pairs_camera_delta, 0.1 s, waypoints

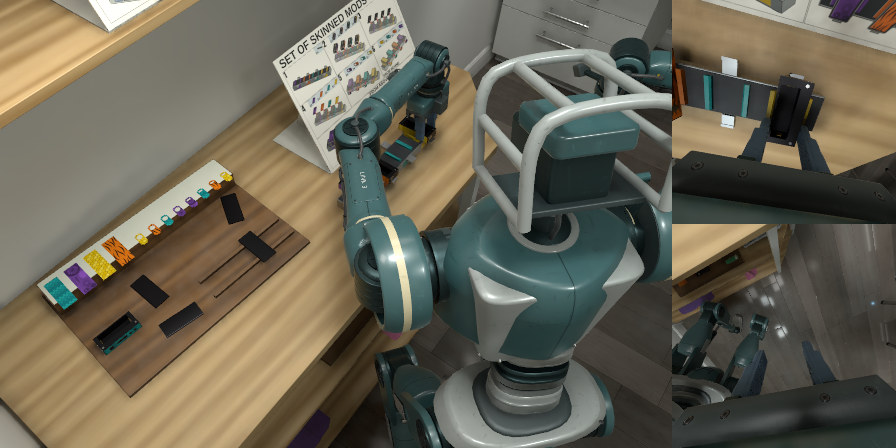R 509 -156 1185, 3 59 80, 76 -54 37, 50. L 217 -229 1439, 6 62 78, 62 -63 46, 38. Base. Camera 1876, -3 -60 -80

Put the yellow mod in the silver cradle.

R: position x=+0 y=+0 z=+0 | L: position x=+0 y=+1 z=+1 rotation rx=+0.3 ry=-0.2 rz=+0.2 grip=-36 | base forward=+0 left=+0 turn_left=+0.0
